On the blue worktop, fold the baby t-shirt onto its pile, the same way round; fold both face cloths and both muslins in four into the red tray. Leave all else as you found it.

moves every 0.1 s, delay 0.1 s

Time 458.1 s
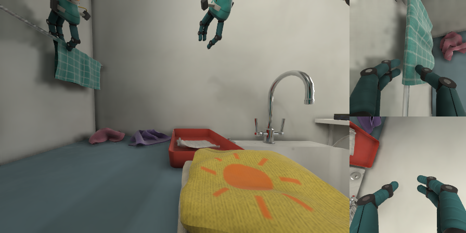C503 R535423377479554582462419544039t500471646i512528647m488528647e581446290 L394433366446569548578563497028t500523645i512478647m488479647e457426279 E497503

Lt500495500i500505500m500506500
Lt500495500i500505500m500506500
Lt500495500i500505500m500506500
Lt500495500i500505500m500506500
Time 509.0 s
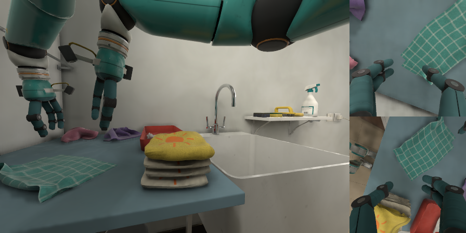C503 R458502317477597507438480576061t500460646i512538647m488538647e543461296 L401514344504598519542515410060t500539646i512462647m488462647e456444287 E497503

R508496509503488500500 L496512516502496500500e494518507
R509496510504487499500 L495513515502496500500
R510496510504486499500 L495514514502496501500
R510496509504485500500 L495514513503496501500
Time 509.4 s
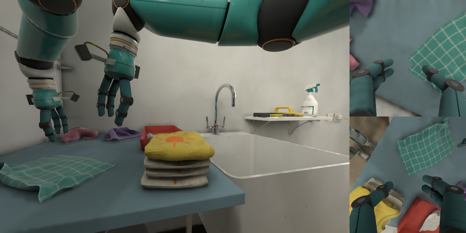C503 R461500320476597508426477563061t500460646i512538647m488538647e545461296 L399519350503598521546517413060t500539646i512462647m488462647e454450290 E497503

R511496510505484500500 L496516512503496500500
R510496510505484499500 L496516510502496500500
R508497509505484499500e507496500 L496517508502496500500
R506498508505484499500 L498516505502497500500
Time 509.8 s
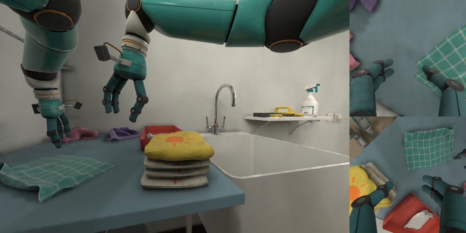C503 R466498325475596509412473539061t500460646i512538647m488538647e550460297 L397527355501597524552520417060t500539646i512462647m488462647e451457292 E497503

R505499506504484499500 L499514503
R504501504503487499500 L500512501
R502500503503491499500 L500508500
R501500502 L500504500
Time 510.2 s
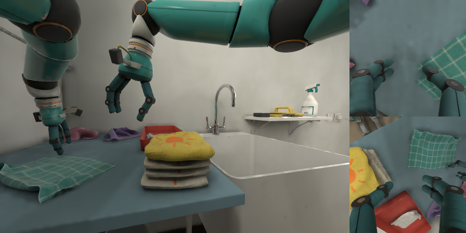C503 R468498327474596509406473521061t500460646i512538647m488538647e551461297 L397532356501597525553521418060t500539646i512462647m488462647e450459292 E497503

L500501500
R500500500500500500500
hold
hold
L500500500
L500501500
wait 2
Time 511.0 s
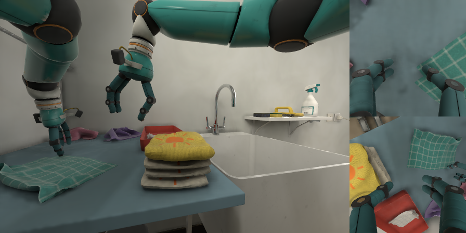C503 R468498327474596509406473519061t500460646i512538647m488538647e551461297 L397533356501597525553521418060t500539646i512462647m488462647e450460292 E497503

hold
L500501500
hold
L500501500
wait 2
L498501499
L496501499
L494501498500499501500
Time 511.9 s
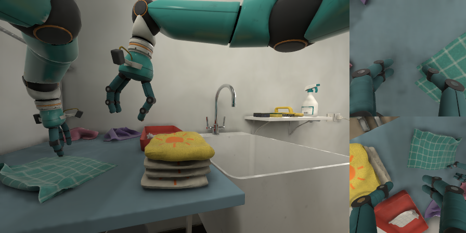C503 R468498327474596509406473519061t500460646i512538647m488538647e551460297 L397533356501597525553521418060t500539645i512462647m488462647e450460292 E497503

L493501498
L493501497500500500500
L493501497
L493501498
